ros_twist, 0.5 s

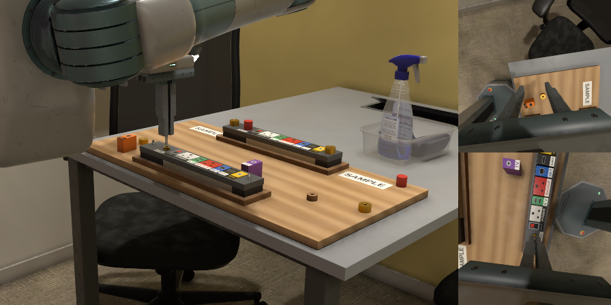R 442 190 104, 0 0 -100, -99 -11 0, 5. L 450 460 165, 0 0 -100, 99 11 0, 56. Camera -300 -988 497, 59 75 -30, 79 -61 2

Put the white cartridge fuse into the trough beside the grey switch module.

right_twist: {linear: {x: 0.001, y: -0.001, z: -0.015}, angular: {x: 0.00, y: 0.00, z: 0.00}}
right_gripper: {position: 0.006}
left_twist: {linear: {x: 0.000, y: 0.000, z: 0.000}, angular: {x: 0.00, y: 0.00, z: 0.00}}
left_gripper: {position: 0.056}
